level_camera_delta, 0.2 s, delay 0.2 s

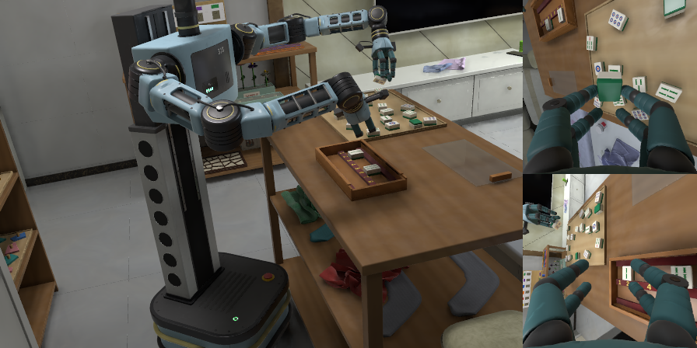R 228 498 1363, 31 61 73, 16 72 -67, 55, tips 19 -36 131, 19 36 131, -19 36 131, -19 -36 131. L 378 497 1765, 0 81 -59, -11 58 81, 27, tips 19 21 131, 19 -22 131, -19 -18 131, -19 16 130. Base. Camera 648, -5 42 91, 99 11 0

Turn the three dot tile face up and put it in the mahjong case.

R499500469544547544501t500500500i500500500m500500500r500500500 L453503388486450576484t500493498i500511497m500506497r500493498 B500500500
